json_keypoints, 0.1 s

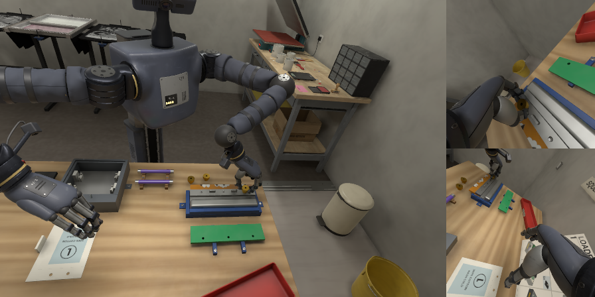R 330 -462 197, 0 0 -100, 80 60 0, 96, tips 15 -12 123, 21 106 124, 4 106 125, -13 107 122, -28 104 102. L 486 25 67, 1 0 -100, -85 -53 0, 19, tips 15 -29 124, 24 -62 125, 6 -64 124, -10 -43 56, -22 -42 51. Base. Camera 733 -495 670, -46 64 -61, 74 66 13
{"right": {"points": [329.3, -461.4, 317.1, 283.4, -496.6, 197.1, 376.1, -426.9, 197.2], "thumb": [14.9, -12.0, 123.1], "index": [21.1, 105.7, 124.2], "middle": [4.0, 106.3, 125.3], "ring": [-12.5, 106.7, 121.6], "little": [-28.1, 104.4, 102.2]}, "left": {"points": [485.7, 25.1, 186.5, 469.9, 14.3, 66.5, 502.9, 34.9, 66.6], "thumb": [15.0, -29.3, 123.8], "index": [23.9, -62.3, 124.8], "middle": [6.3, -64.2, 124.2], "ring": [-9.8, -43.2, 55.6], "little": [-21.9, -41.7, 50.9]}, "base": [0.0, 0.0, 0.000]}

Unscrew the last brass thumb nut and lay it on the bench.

{"right": {"points": [329.3, -460.7, 316.3, 283.3, -495.9, 196.2, 376.0, -426.2, 196.3]}, "left": {"points": [486.6, 25.9, 186.1, 480.6, 15.1, 66.2, 492.3, 36.1, 66.1], "thumb": [17.1, -45.5, 118.8], "index": [22.5, -54.8, 122.9], "middle": [6.0, -56.8, 121.3], "ring": [-9.9, -43.4, 55.4], "little": [-21.5, -41.6, 51.6]}}
